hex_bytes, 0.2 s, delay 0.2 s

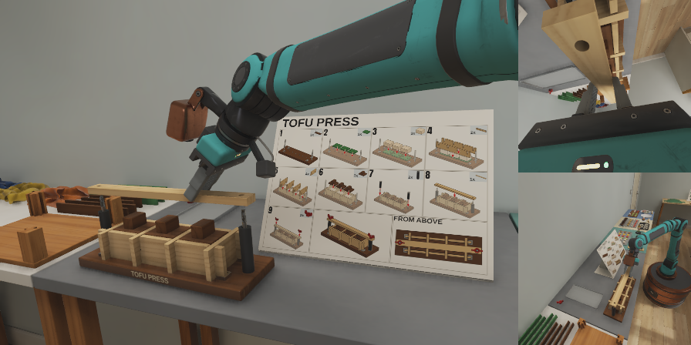R -121 171 660, -58 76 30, -45 0 -89, 29. Base. Camera 1185, -2 22 98, 100 7 0

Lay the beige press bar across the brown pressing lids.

82D801831800800800D3A800800800
